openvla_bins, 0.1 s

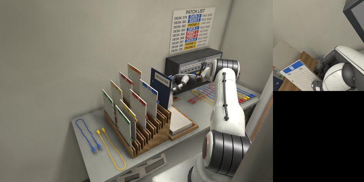R 226 -16 1042, -68 57 -46, -68 -25 69, 6, tips 21 53 176, 34 80 178, 9 80 177, -14 57 93, -30 55 84. Base. Camera 705, -1 -85 -53

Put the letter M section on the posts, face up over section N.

128 128 129 126 128 129 0 128 129 128 128 126 128 128 126 128 128 128 128 128 128 128 128 128 128
